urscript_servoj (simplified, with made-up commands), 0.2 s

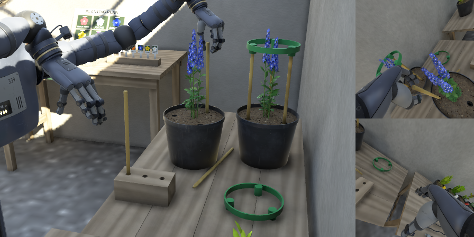R joints 115 36 -81 124 83 -97 86, 433 -83 355, 0 0 -100, 100 0 0, 96, tips 15 -12 123, 21 106 124, 4 106 125, -13 107 122, -28 104 102. L joints 102 68 -63 67 91 -92 -18, 545 515 405, 0 -1 -100, -95 31 -1, 27, tips 15 -26 124, 24 -68 125, 7 -68 125, -10 -41 65, -22 -39 58. Torso joints 576. Base. Camera 981 -790 686, -36 86 -37, 92 39 0
right: servoj([2.0122, 0.6331, -1.4085, 2.1627, 1.4565, -1.6957, 1.5095])
right: rq_move(0)
right: set_thumb([0.015, -0.012, 0.123])
right: set_index([0.021, 0.106, 0.124])
right: set_middle([0.004, 0.106, 0.125])
right: set_ring([-0.013, 0.107, 0.122])
right: set_little([-0.028, 0.104, 0.102])
left: servoj([1.7845, 1.1952, -1.0915, 1.1746, 1.5934, -1.6089, -0.3072])
left: rq_move(184)
left: set_thumb([0.015, -0.026, 0.124])
left: set_index([0.024, -0.068, 0.125])
left: set_middle([0.007, -0.068, 0.125])
left: set_ring([-0.010, -0.041, 0.065])
left: set_little([-0.022, -0.039, 0.058])
set_torso([0.576])
set_base([0.000, 0.000, 0.0000])

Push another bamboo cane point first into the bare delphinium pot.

right: servoj([2.0117, 0.6351, -1.4084, 2.1638, 1.4563, -1.6951, 1.5089])
left: servoj([1.8208, 1.1648, -1.0854, 1.1358, 1.5742, -1.6475, -0.3178])
left: rq_move(183)
left: set_ring([-0.010, -0.041, 0.066])
left: set_little([-0.022, -0.039, 0.059])
set_base([0.000, 0.000, -0.0002])
